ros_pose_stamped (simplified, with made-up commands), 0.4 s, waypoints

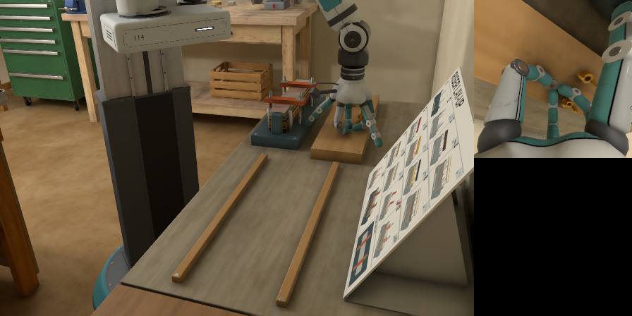R 469 408 -1, 0 1 -100, -35 94 1, 17, tips 0 -16 132, 108 -35 133, 10 13 133, -10 14 132, -106 -34 135. Camera 1382 -328 491, -82 37 -44, 43 90 -5
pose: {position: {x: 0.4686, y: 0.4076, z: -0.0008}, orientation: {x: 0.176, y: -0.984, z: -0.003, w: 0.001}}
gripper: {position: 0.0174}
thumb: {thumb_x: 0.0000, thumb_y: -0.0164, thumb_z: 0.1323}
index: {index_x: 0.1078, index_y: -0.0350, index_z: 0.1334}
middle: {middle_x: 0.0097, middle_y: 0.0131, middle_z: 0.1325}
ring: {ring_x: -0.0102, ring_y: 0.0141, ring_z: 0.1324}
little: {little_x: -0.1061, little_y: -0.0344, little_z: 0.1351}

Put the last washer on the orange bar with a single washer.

pose: {position: {x: 0.4697, y: 0.4087, z: 0.0038}, orientation: {x: 0.177, y: -0.984, z: -0.003, w: 0.001}}
gripper: {position: 0.0021}
thumb: {thumb_x: 0.0000, thumb_y: -0.0129, thumb_z: 0.1303}
index: {index_x: 0.0987, index_y: -0.0319, index_z: 0.1401}
middle: {middle_x: 0.0076, middle_y: 0.0102, middle_z: 0.1305}
ring: {ring_x: -0.0082, ring_y: 0.0112, ring_z: 0.1305}
little: {little_x: -0.0986, little_y: -0.0315, little_z: 0.1401}
